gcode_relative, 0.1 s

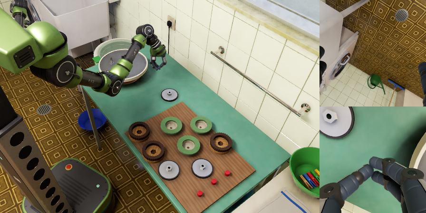R 691 -270 961, 2 3 -100, -35 94 2, 0, tips 0 -8 146, 12 4 147, -12 4 147. L 532 686 953, 33 34 -88, -94 6 -33, 126, tips 0 75 145, 12 -74 147, -12 -74 147. Base. Camera -372 -949 1981, 58 36 -73, 53 -85 0

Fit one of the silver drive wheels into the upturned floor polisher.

T1 G91 G1 X-2.8 Y-6.2 Z-4.2 A-0.1 B0.0 C-0.5 S0.5
T1 M100 (thumb) 0.0 4.6 -1.8
T1 M100 (index) 0.0 -2.9 -0.9
T1 M100 (middle) 0.0 -3.0 -1.0
